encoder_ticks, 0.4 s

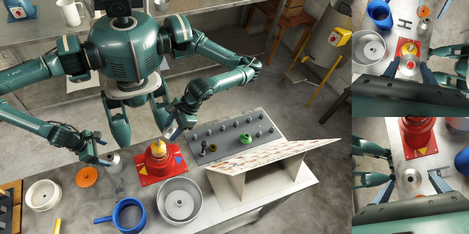R joints 109 73 -124 126 -73 51 -48, 347 -201 120, 1 49 -87, 100 0 0, 92. L joints 80 41 -68 114 -81 79 -18, 404 52 231, -1 -49 -87, -100 0 1, 54. Torso joints 414. Base. Camera 844 -93 926, -57 21 -80, 35 94 1
3287,2875,633,3485,1218,2632,1506,92,2954,2514,1274,3342,1121,2952,1840,54,414,0,0,2048

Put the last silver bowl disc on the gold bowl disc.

3287,2875,633,3485,1218,2631,1506,92,2969,2411,1251,3295,1077,2936,1892,44,414,0,0,2048
